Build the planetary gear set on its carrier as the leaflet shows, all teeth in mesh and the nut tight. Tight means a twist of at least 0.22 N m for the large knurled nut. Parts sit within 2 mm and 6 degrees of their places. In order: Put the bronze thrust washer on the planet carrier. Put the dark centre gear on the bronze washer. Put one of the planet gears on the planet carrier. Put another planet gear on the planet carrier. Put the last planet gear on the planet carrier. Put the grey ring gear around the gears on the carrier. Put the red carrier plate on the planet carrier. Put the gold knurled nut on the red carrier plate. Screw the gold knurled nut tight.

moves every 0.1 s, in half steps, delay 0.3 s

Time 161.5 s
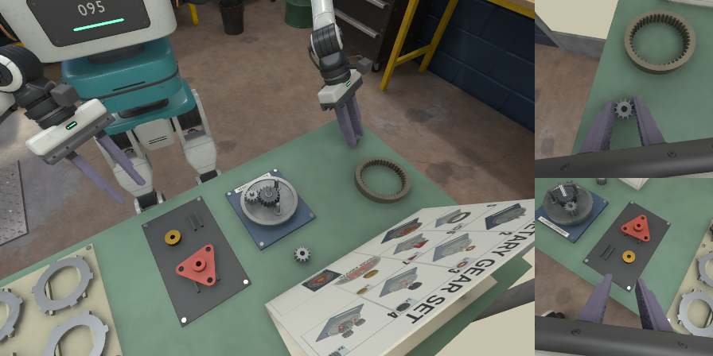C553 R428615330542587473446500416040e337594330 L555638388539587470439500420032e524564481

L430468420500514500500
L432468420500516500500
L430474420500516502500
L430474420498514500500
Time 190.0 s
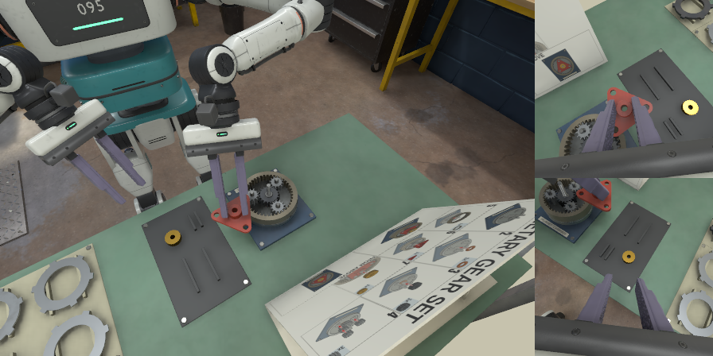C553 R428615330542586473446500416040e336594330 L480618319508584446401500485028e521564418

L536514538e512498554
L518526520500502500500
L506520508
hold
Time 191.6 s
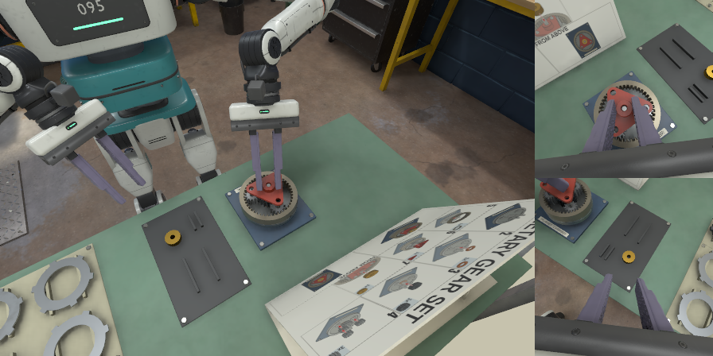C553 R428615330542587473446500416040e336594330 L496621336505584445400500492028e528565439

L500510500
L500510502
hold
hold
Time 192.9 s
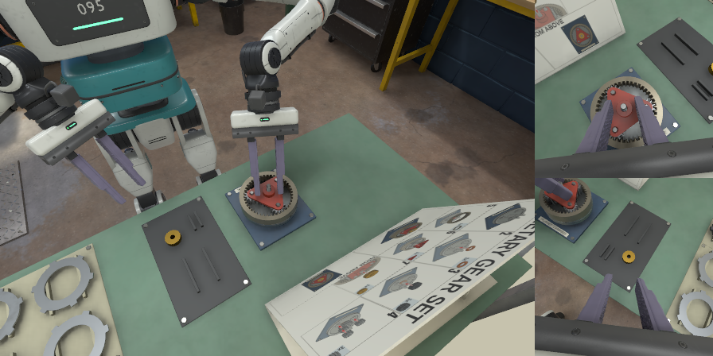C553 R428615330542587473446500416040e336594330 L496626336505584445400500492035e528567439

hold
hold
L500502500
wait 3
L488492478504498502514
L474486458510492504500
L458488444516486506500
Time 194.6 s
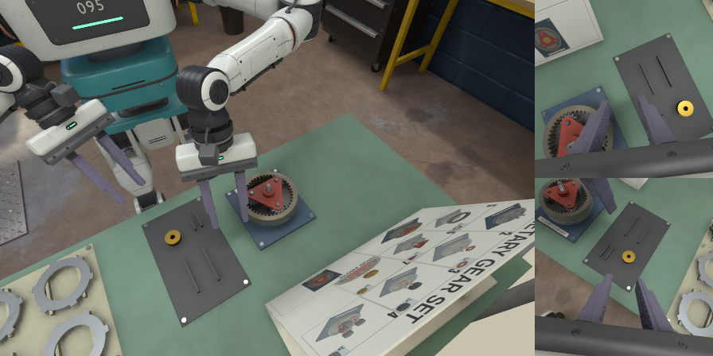C553 R428615330542587473446500416040e336594330 L475624317505596472405496470049e510563400

L418522508522482508500
L438528510516486506500
L460530508510492504500
L480518504
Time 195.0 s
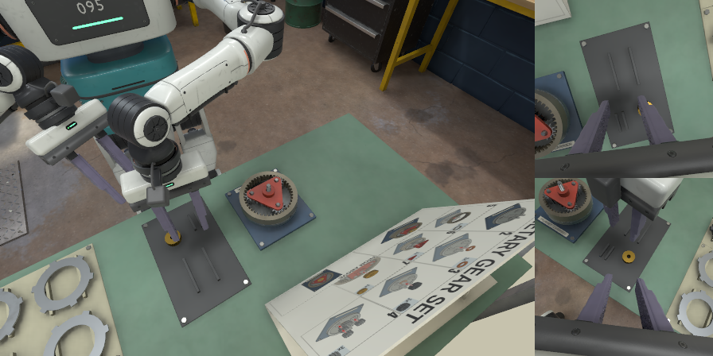C553 R428615330542587473446500416040e336594330 L455627314503600491411499455049e491564385

hold
L500500500
hold
L500504500
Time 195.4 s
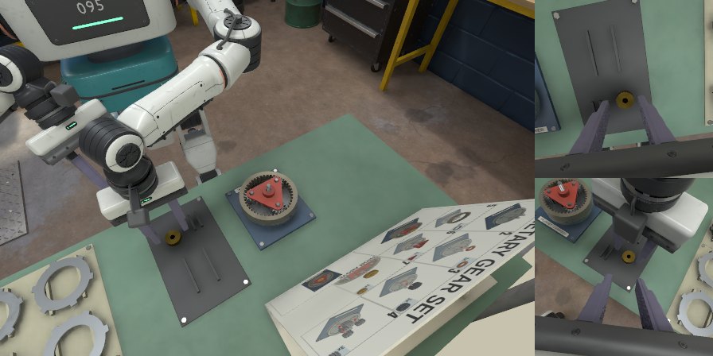C553 R428615330542587473446500416040e336594330 L445633316500600500414500448049e483566381

L500520500
L498536500
L498538500
L500530500
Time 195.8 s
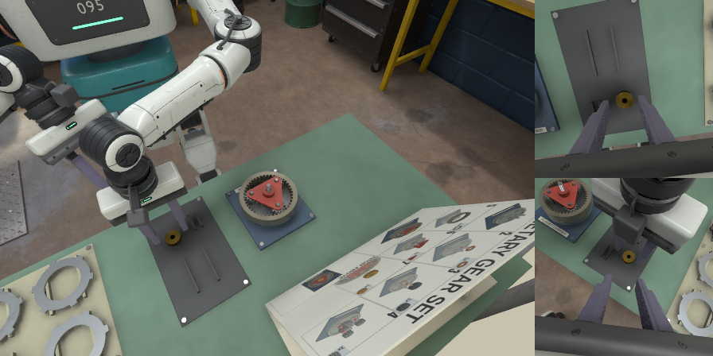C553 R428615330542587473446500416040e336594330 L445633316500600500414500449049e483567381

L500516500
L500506500
hold
hold
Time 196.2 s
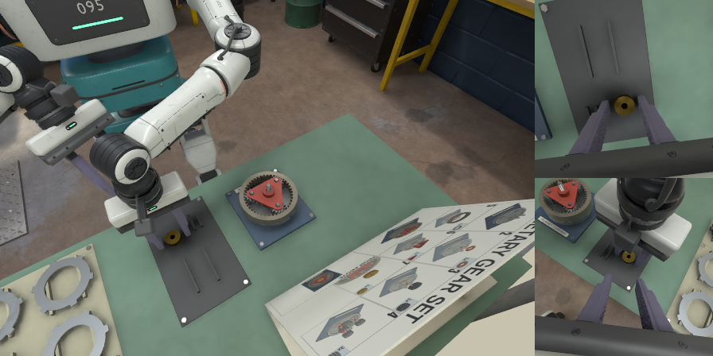C553 R428615330542587473446500416040e336594330 L444640316500600500414500449049e482570381

L500500500500500500460
L500500500500500500460
L500500500500500500460
L500500500500500500466
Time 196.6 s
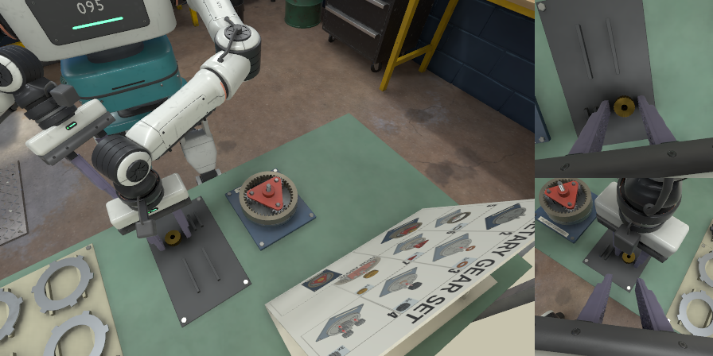C553 R428615330542587473446500416040e336594330 L444641316500600500414500449049e482571381

hold
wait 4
L518482508500492500500
L538462516500482500500
L554456522500474500500
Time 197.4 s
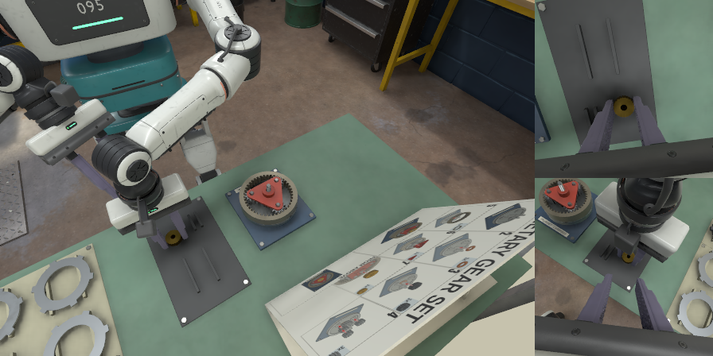C553 R428615330542587473446500416040e336594330 L444641316500600500414500449033e482571381

L560458524500468500500
L562462526502466500500
L562464526502466500500
L564466526502464500500
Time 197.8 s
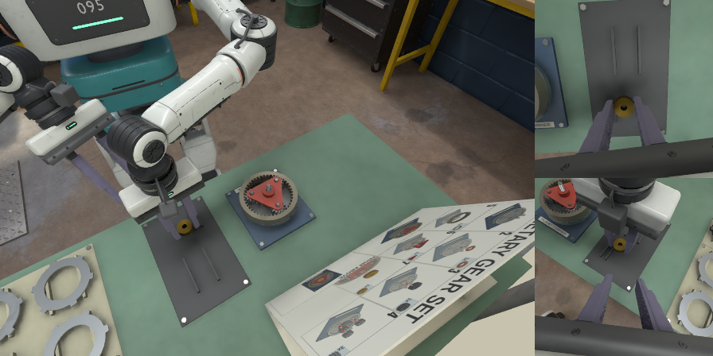C553 R428615330542586473446500416040e336594330 L453634320500600499423500436033e490568384

L564466528500464500500
L564468528500466500500
L564470528502466500500
L566472528502464500500
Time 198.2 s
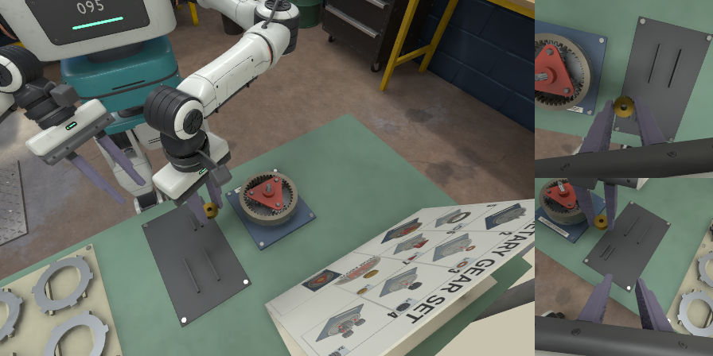C553 R428615330542586473446500416040e336594330 L468626326500600500443500418033e501564391

L566474526500464500500
L568480528500466500500
L566486528502468500500
L554500522502476500500
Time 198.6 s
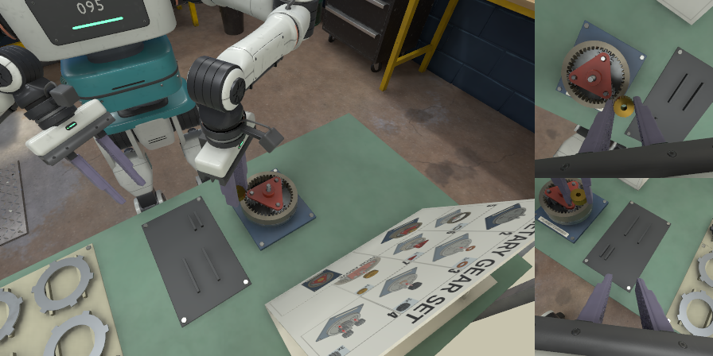C553 R428615330542586473446500416040e336594330 L482619332500600500468499405033e510561400

L538512514500484498500
L518510508500492498500
hold
L500500500
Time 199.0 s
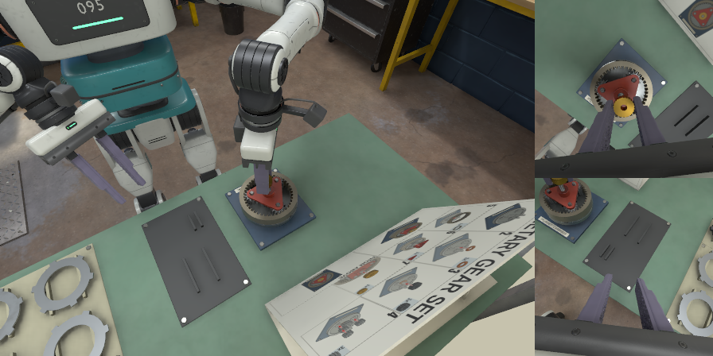C553 R428615330542587473446500416040e336594330 L495618337500600500489500401033e516561408

hold
hold
L498502500
L498504498
L500508498
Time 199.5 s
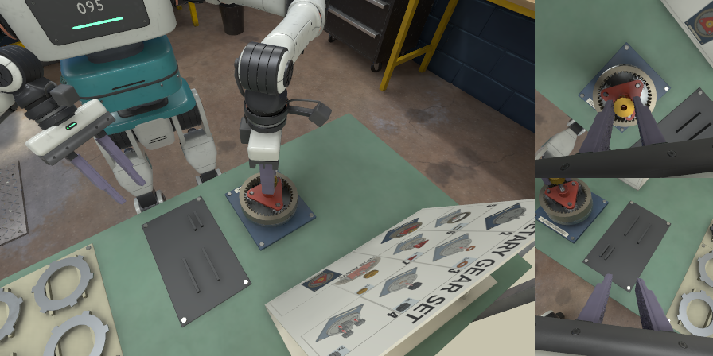C553 R428615330542587473446500416040e336594330 L497619338500600500491500400033e517561409

L500510500
L500510502
L500512500
L500510500
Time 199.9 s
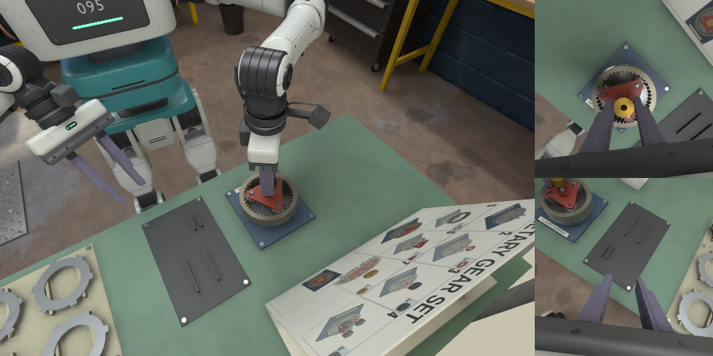C553 R428615330542586473446500416040e336594330 L496620338500600500491500400033e517562409

L500508500
hold
hold
L500502500500544500500
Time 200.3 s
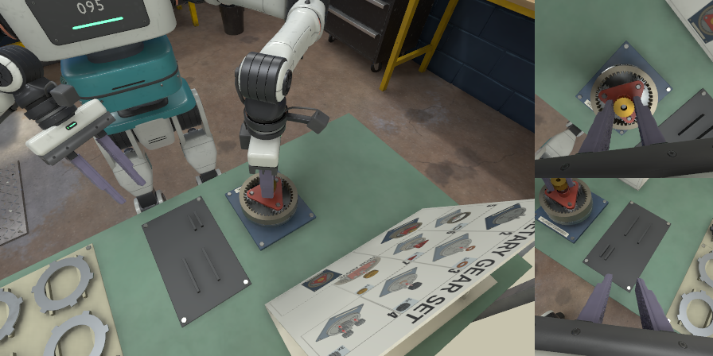C553 R428615330542587473446500416040e336594330 L496622338500600500491500400033e517563409

L500502500500586500500
L500502498500600500500
L500502498500602500500
L500502498500602500500
